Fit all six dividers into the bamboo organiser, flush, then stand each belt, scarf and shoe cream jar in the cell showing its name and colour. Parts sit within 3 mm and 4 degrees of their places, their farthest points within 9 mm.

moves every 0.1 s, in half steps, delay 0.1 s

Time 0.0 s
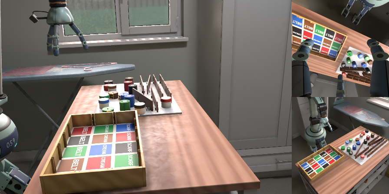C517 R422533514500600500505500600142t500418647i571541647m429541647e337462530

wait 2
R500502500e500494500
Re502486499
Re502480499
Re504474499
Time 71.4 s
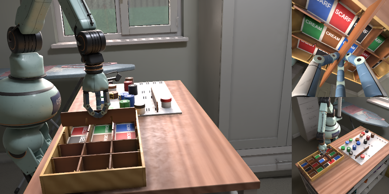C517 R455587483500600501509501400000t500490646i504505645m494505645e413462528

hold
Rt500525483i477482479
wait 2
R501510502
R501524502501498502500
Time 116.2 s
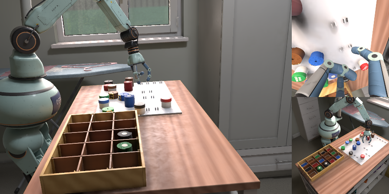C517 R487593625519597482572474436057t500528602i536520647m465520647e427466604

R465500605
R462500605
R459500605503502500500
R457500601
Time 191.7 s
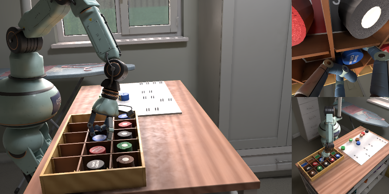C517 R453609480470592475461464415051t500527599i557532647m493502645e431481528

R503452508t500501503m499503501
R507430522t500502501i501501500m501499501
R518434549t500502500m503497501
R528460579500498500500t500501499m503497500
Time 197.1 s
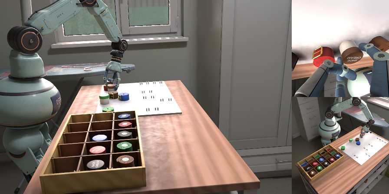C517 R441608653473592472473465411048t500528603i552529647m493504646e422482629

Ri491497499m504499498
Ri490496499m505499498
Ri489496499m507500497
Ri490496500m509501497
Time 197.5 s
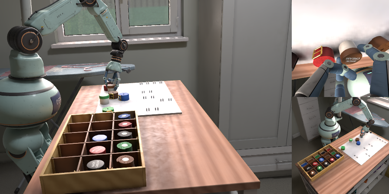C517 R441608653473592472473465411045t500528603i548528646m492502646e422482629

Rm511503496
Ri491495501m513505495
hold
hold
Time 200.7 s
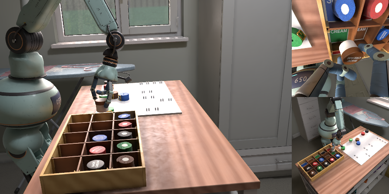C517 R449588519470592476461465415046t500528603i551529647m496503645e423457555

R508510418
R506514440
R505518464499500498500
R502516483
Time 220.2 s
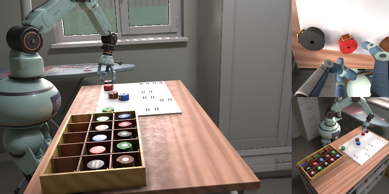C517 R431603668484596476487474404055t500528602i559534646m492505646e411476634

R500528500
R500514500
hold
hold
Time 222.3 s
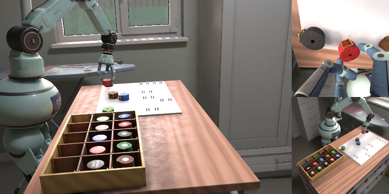C517 R431598668484596477487475404049t500528603i551529647m491504646e411475633

R499452420498504501500
R499474400500506500500
R498490393500506500500
R497498391497506500500
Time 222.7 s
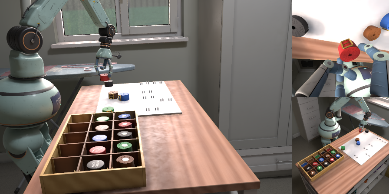C517 R431589650483596478484475404049t500528603i551529647m491504646e409462622

R497500391497508500500
R498500393498508501500
R498498393498508501500
R497498394497506500500
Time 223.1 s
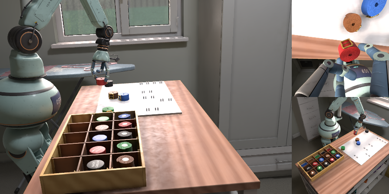C517 R430589626481596478479475406049t500528603i551529647m491504646e409455609

R497498394499506498500
R497498391500508500500
R499498390498508501500
R498500393497506500500
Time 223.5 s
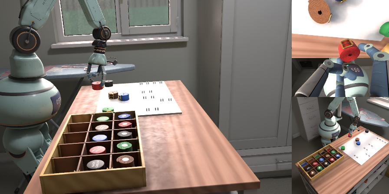C517 R429588603480596480473475407049t500528603i551529647m491504646e410450597

R497500394497506500500
R498498393497508500500
R500498392499508498500
R499498390499506498500
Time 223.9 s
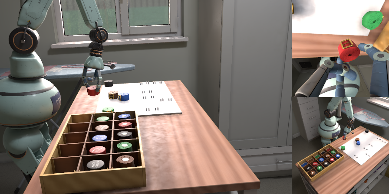C517 R428588580479596481468475409049t500528603i551529647m491504646e410447585

R498498393497506500500
R498498393497506500500
R500500392497506500500
R500500392497508500500
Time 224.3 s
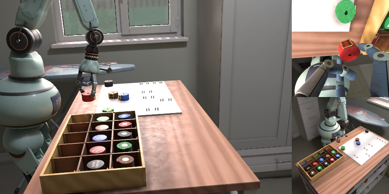C517 R427588556479596482463475410049t500528602i551529647m491504646e410446572

R500500392497508500500
R501500396497506500500
R500504404497504500500
R501510423
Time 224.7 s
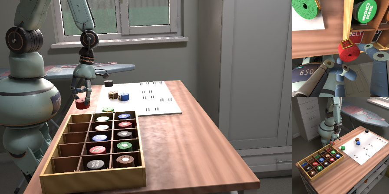C517 R427588533478596483458475413049t500528603i551529647m491504646e410447559

R502516443498502501500
R502516466
R502516483
R502510493497498500500
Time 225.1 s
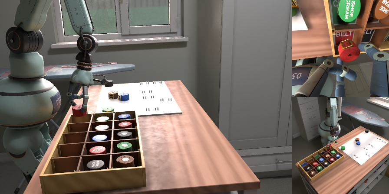C517 R426592523477596484457475413049t500528602i551529647m491504646e412450551

R502506499
hold
R500500500
hold
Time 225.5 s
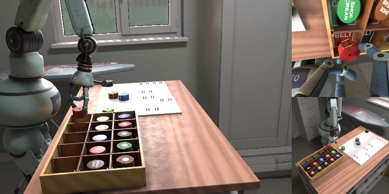C517 R426593522477596482458474413049t500528603i551529647m491504646e414452550

hold
R500504500500498500500
R500510497503494500500
R500524497504492502500
R499540498504494502500
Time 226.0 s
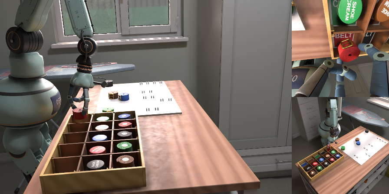C517 R427594522478596483460475412049t500528603i551529647m491504646e414452550

R499554498
R500558500
R500544500
R500528500
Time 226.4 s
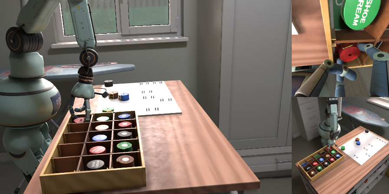C517 R426606522477596484462476411049t500528603i551529647m491504646e422460545

R500514500
hold
Ri501501500m503500501
R500500500t500500498i502502500m505500501
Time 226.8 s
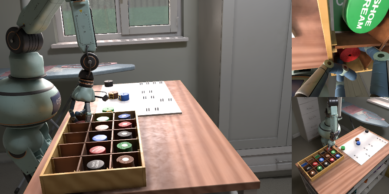C517 R426608522477596484462476411049t500528603i551529647m491504646e425463544

Rt500500497i508505500
Rt500500499i509505499m506501498
Rt500500501i509505499m505502497
Rt500500502i504502500m499504499
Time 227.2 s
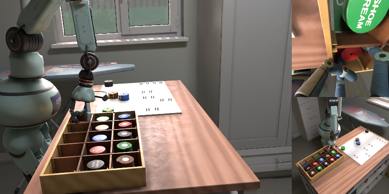C517 R426608522477596484462476411053t500528600i559534646m495505647e425463544

Rt500500502m495503499
Rm496500500
Ri500499500
Ri499499500m499498501
Ri499498500
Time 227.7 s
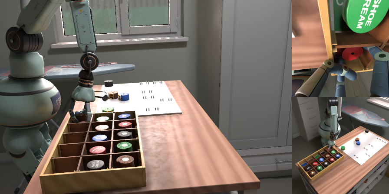C517 R426608522477596484462476411056t500528603i559534647m492506646e425463544

Ri499498500
Ri499498500
hold
Ri500499500
R500498500i501501500
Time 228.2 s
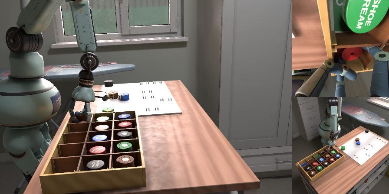C517 R426608522477596484462476411054t500528603i558533647m491505647e425463544

R500484500i502502500
R501466502500498500500i502503500
R503442510501494502500i501501500
R511426524501490502500
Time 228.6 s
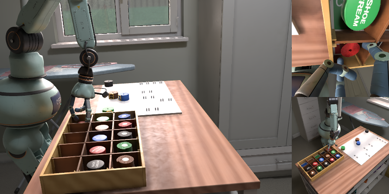C517 R426603522477596484463476410056t500528603i560535647m491505647e422460545

R524440554501480502500
R536466583502472503500
R546484599502468506500
R547494600504466505500
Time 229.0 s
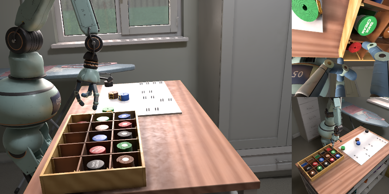C517 R433592536479596481479476405056t500528603i560535647m491505647e415451557

R544502593502468503500
R540506585502472503500
R533512568504480502500
R522516549503488500500
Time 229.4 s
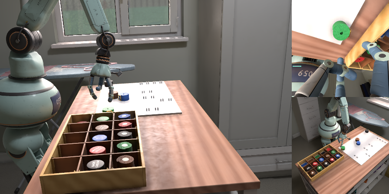C517 R442592555481595477502477403056t500528603i560535647m492505647e419452570

R514518527
R505518514500498500500
R502512506
hold
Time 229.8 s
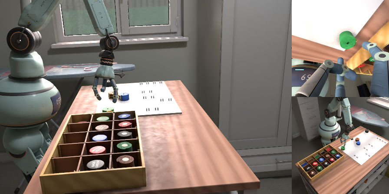C517 R444596560481595477506477403056t500528603i560535647m492505647e423455574

hold
hold
R502506499
R500514500503500500500
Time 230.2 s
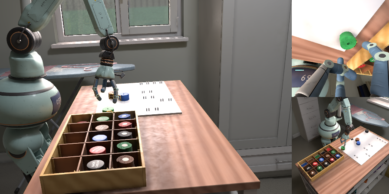C517 R444596561482595477506477403056t500528603i560535647m492505647e423456574

R500526500
R500534500
R500540500
R500540500
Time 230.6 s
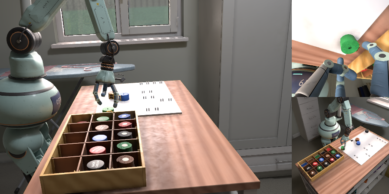C517 R444602560481596478506479402056t500528603i560535647m492505647e427459574

R500530500
R500518500
hold
R500502500
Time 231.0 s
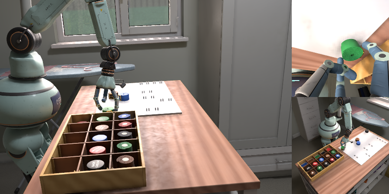C517 R444608560481596478506479402056t500528603i560535647m492505647e432464574

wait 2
Ri493496500m502499500
hold
Ri493496500
Ri495497500m501499500
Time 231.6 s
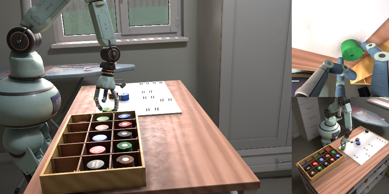C517 R444608560481596478506479402052t500528603i556532647m492505647e432464574

Ri493496500
Ri492496499m502499499
Ri491495500m504500499
Ri491496500m506501498
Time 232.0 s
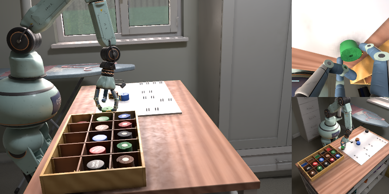C517 R444608560481596478506479402049t500528603i552530646m491503647e432464574

Rm508503497
Ri492497501m510504497
hold
hold
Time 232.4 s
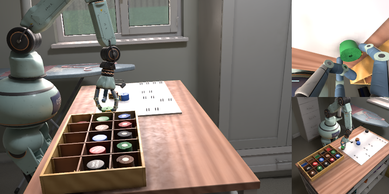C517 R444608560481596478506479402049t500528603i552530646m492503647e432464574

R500484500
R500464500
R500438500
R498418494
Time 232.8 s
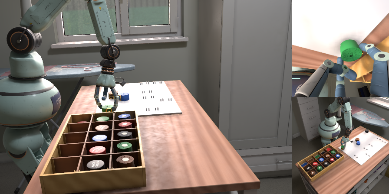C517 R445604560481596478506479402049t500528603i553531646m493504647e429461574

R493428462500506500500
R488452426500512500500
R485474403498514501500
R483490397498516501500
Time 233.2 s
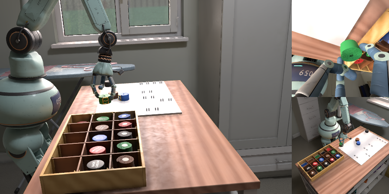C517 R443590552481596479501479402049t500528603i553531647m493504647e418451569

R482496395498518501500
R482498395498518501500
R482500395497516500500
R482500395497516500500
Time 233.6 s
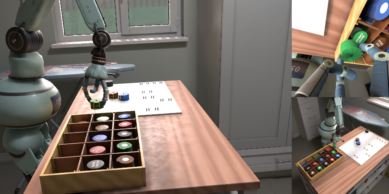C517 R439588530478596482489479403049t500528603i553531647m493504647e415451557

R485500395497518500500
R485500393498518501500
R483500392498516501500
R485500395497516500500
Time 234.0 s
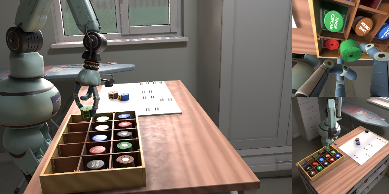C517 R435588507475596485476479405049t500528603i553531647m493504647e414454544

R484502401497516500500
R486506410497514500500
R488512429498510501500
R492516451
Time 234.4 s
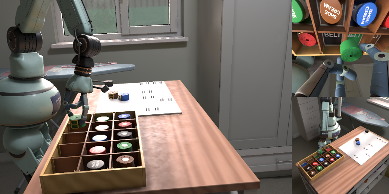C517 R432589486474596487465478409049t500528603i553531647m493504647e413459532

R496516472
R499514486499500498500
R499510496
R499506498
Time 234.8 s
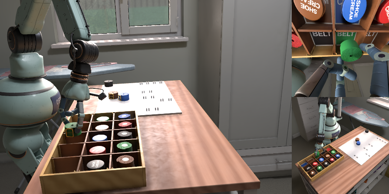C517 R431592478473596488463478410049t500528603i553531647m493504647e413463526

hold
hold
hold
R501504502501500502500
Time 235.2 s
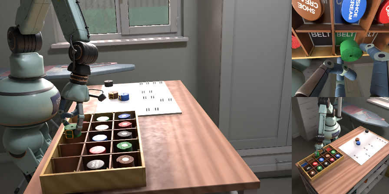C517 R430593478474596488463478410049t500528603i553531647m493504647e413463526

R500512500504502502500
R500532500504502502500
R500548500
R500554500
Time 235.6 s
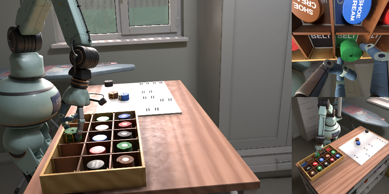C517 R430598478472596490463480409049t500528603i553531647m493504647e415466524

R500552500
R500540500
R500526500
R500512500
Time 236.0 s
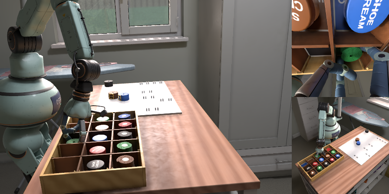C517 R430608478472596490463480409049t500528603i553531647m493504647e419473520

hold
hold
hold
Ri507504500m501500500
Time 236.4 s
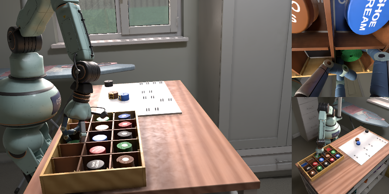C517 R430609478473596490463480410049t500528603i553531646m493504647e419474519

Ri509505499m501500500
Ri510506499m501500500
Ri511506498m499500500
Ri510505498m499500500
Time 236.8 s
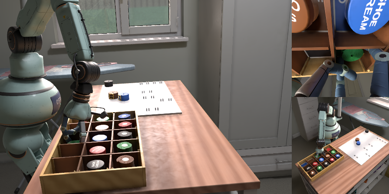C517 R430609478472596490463480410054t500528603i560536647m494504647e419474519

hold
Ri506503498m498500501
Ri503502498m496499501
Ri500501497m495499501
Rm494498501
Ri500500497
Ri503501499
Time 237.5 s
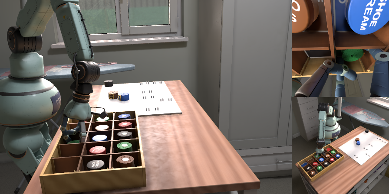C517 R430609478473596490463480409053t500528603i557535646m493504647e419474519

R500498500i506502500
R500482500i505501501m496500502
R501462502i505500501m497501502
R504438512i504501501m499501501
R510424525i502502501m502501500
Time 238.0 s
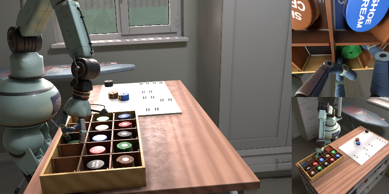C517 R430605478473596490463480409056t500528603i560534646m490503648e418472521

R520442558i499500500m502501498
R530472588498502501500
R534490603i498499500
R535498607498502501500i499500500
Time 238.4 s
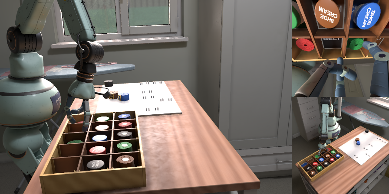C517 R434593490472596489462479410056t500528603i561535647m492505647e416462532

R532500607498502501500
R527500608498502501500
R525500607
R526500609499502498500
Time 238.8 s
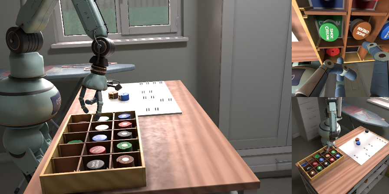C517 R441593513471595487462476411056t500528603i560535647m492505647e421459545

R523500608
R519500609500502500500
R516500609498502501500
R515500607
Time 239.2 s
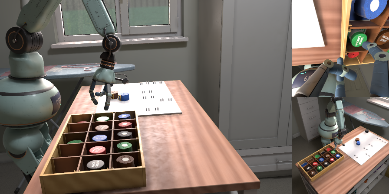C517 R446592537471595486461475412056t500528603i560535647m492505647e423457558

R511500610500502500500
R509500609499502498500
R506500609
R504498610500502500500
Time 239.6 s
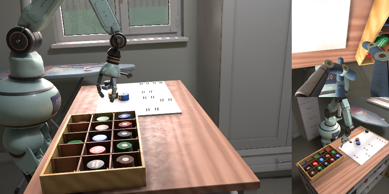C517 R449592561471594484460473413056t500528603i560535647m492505647e425457572

R501498610498502501500
R501500610498502501500
R498500612
R496500612500502500500
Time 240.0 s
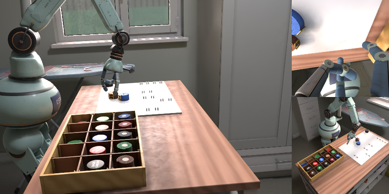C517 R449592585471594482459471414056t500528603i560535647m492505647e425458585

R493500609
R492500607498502501500
R491502606
R490504599500502500500
